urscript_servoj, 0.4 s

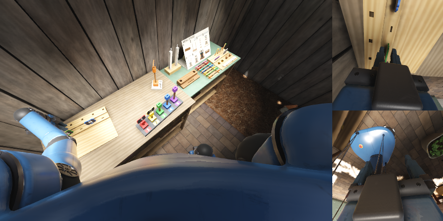R joints -9 -48 135 0 -86 9, 150 -204 856, 1 0 -100, 0 -100 0, 94. L joints 51 41 53 4 -96 -115, 453 655 915, 4 -7 -100, -90 -43 0, 21. Torso joints 741. Base. Camera 94 -9 1648, 47 -7 -88, -14 -99 0
servoj([-0.1587, -0.8407, 2.3497, 0.0003, -1.5034, 0.1597]) # right
rq_move(0) # right
servoj([0.8968, 0.7081, 0.9273, 0.0768, -1.6684, -2.0134]) # left
rq_move(198) # left
set_torso([0.741])
set_base([0.000, 0.000, 0.0000])

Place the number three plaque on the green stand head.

servoj([-0.1567, -0.8402, 2.3494, 0.0002, -1.5037, 0.1577]) # right
servoj([0.9217, 0.7245, 0.8430, 0.0008, -1.5659, -2.0510]) # left
